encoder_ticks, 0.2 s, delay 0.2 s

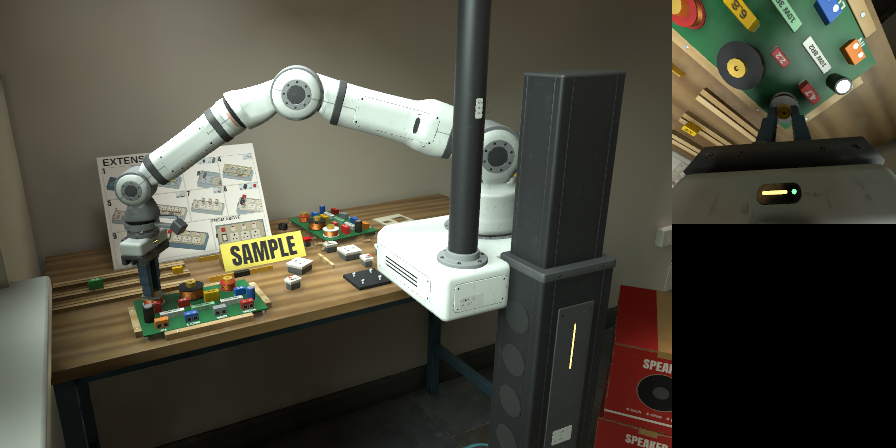R joints -70 66 57 -1 57 -165, 307 664 51, 0 -1 -100, -82 57 -1, 20. Torso joints 572. Base. Camera -860 716 544, 88 -36 -31, -39 -92 -2
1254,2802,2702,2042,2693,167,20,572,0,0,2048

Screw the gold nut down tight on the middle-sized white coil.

1255,2801,2704,2046,2694,535,0,572,0,0,2048
